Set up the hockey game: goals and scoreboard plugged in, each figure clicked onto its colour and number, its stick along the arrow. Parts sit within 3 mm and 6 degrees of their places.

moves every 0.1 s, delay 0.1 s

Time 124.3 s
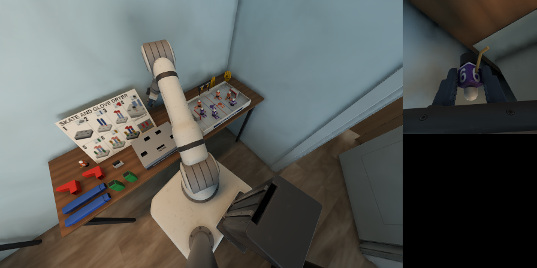C558 R406670426446584498508503400032e464556365 E451558

R556499490500480497500
R564501489500473497500
R568501491500469498500
R570500493500468499500
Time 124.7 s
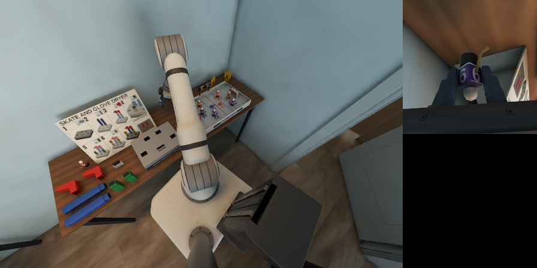C558 R431670422453586481542503409032e476555368 E451558

R571500496499469499500
R571501499499469499500
R570501502498469500500
R570500505498470500500
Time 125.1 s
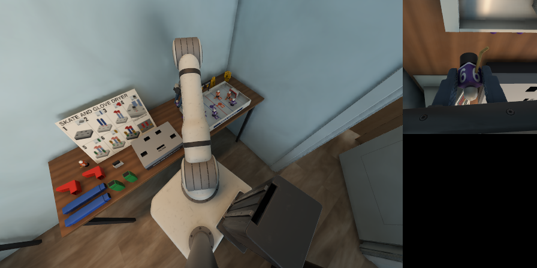C558 R464669422468585459581502441032e488560373 E451558

R570500508497471500500
R570500511497471500500
R570501514496472500500
R568500516497475499500
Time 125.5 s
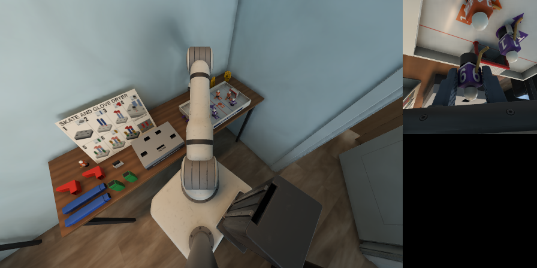C558 R493669427486583446597501477032e499571378 E451558

R563500518498483499500
R555502519500490498500
R542510515
R528518511502499499500
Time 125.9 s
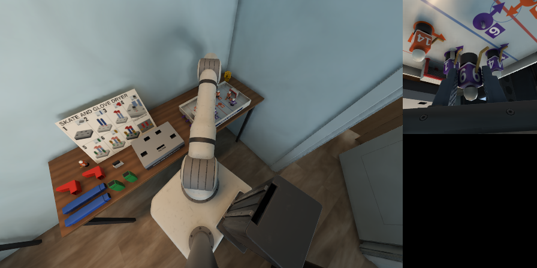C558 R512671433495583444599500490032e507583381 E451558

R515521506
R506519503
R501511501
hold
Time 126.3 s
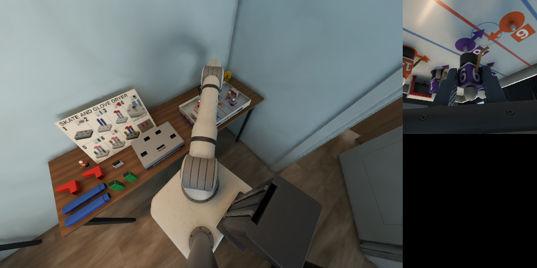C558 R517678435495584445599499489032e510590383 E451558

R500500500
hold
hold
R498501499
R496503498
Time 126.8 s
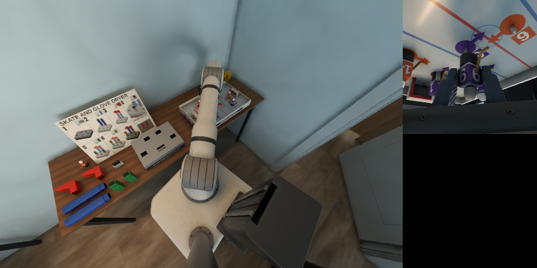C558 R516678434495584446599499489032e510590383 E451558

R497504499
R499505500
R500506500
R500506500
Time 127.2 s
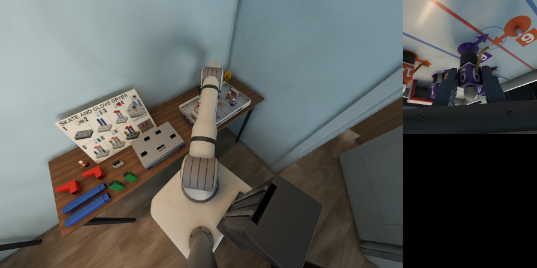C558 R516680434495584446599499489032e509591383 E451558

R500505500
R500505500
R500505500
R500505499
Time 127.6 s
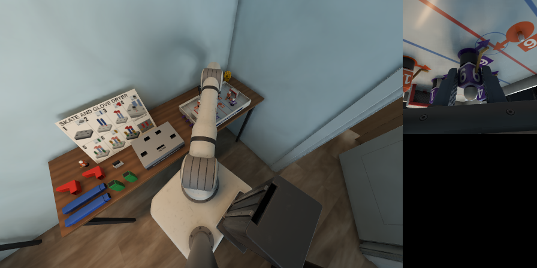C558 R516683434495584446599499489032e509593383 E451558

R500505499
R500506500
R500508500
R500510499
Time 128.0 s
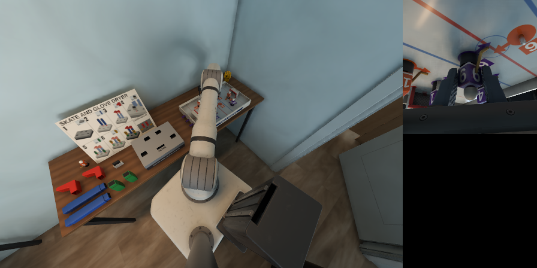C557 R516684435495584446599500489032e509594384 E451558

R500501501
R500501500
R500501500500500500500
hold
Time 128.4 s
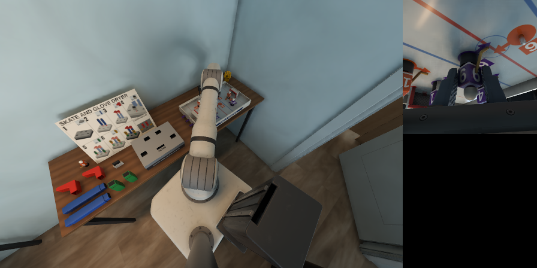C558 R516683434494584446599500489032e509593383 E451558

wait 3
R500500500
hold
R500499500
hold
hold
R500499500499500500513
hold
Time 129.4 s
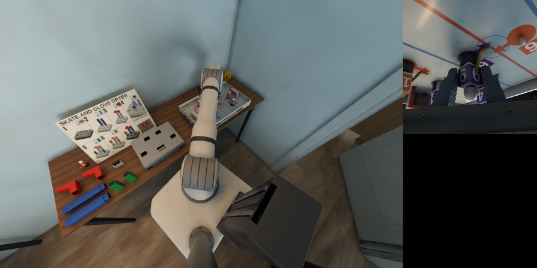C558 R516683434494584446599500489032e509593383 E451558

hold
hold
hold
hold
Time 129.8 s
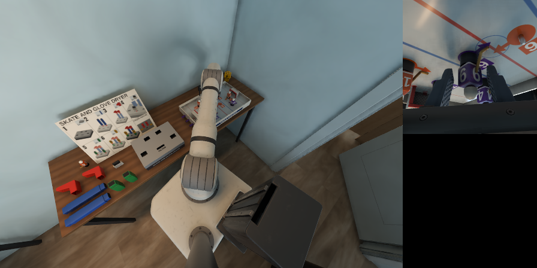C558 R516683434494584446599500489045e509593383 E451558

R501496502
R501489506
R501479508
R499470507
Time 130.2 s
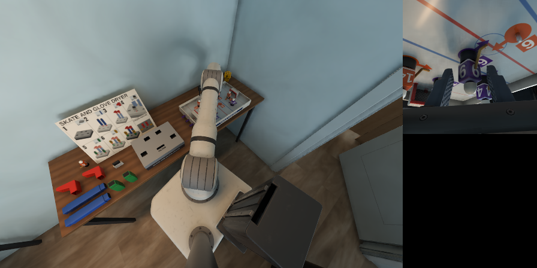C558 R516679436494584445599500489045e509594383 E451558

R491468498498498500500
R478475484495496501500
R465484470492493501500
R456492461490490502500
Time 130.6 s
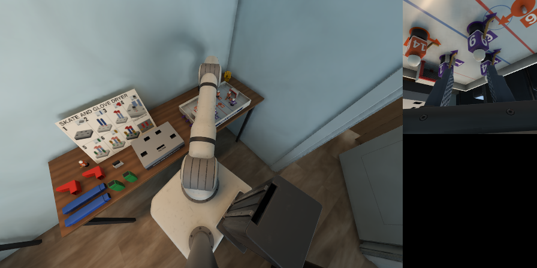C558 R508668431497580440600500495045e504583382 E451558

R452496457489488503500
R450498457490487503500
R449498458492485504500
R448499458494483504500
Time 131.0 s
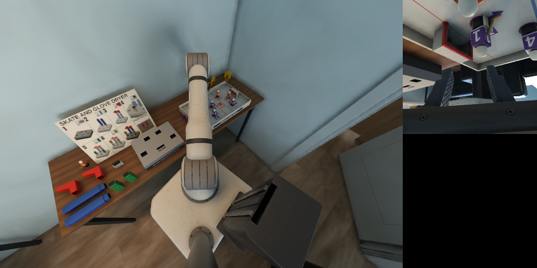C558 R487667413506571430599505514045e490572378 E451558

R449499459495482505500
R449499461496481505500
R449499462497481506500
R448500462498480506500
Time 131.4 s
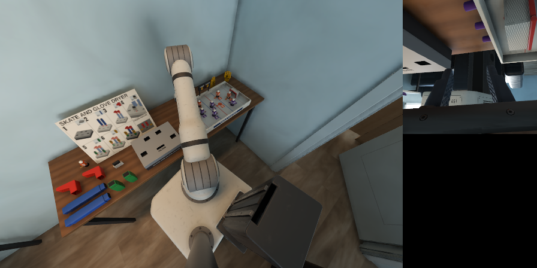C558 R466667396521568430591513540045e472563372 E451558

R447500463499480506500
R447500465500479507500
R447500466501479507500
R447500466501478507500
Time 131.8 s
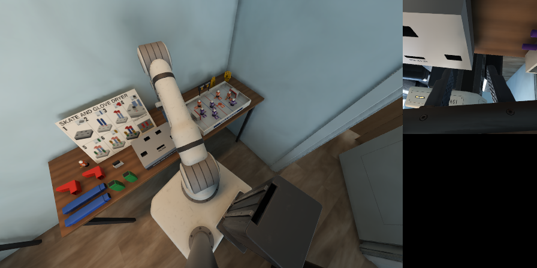C558 R444667380535571439573521566045e454558361 E451558

R446501466502478508500
R445501468502478509500
R444501469502479510500
R443502469503479510500
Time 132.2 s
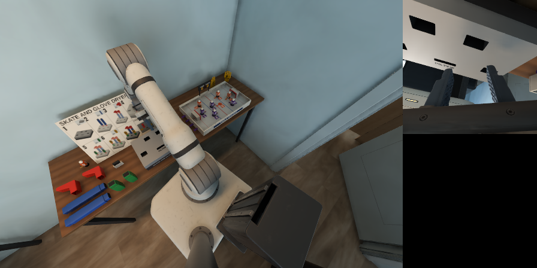C558 R417668365544578456541526587045e438555348 E451558

R443502469503479511500
R442501470503479511500
R441501471503480512500
R440501471503480513500
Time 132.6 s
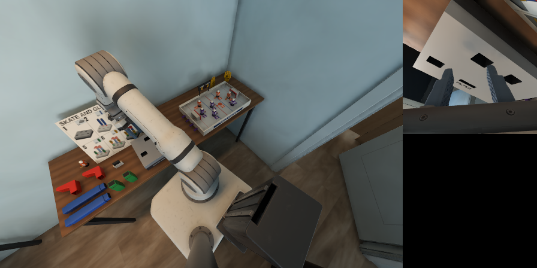C558 R396668354543586471512526596045e427554333 E451558

R440501471503481513500
R439501472503482513500
R438502473503482514500
R438502473503483514500
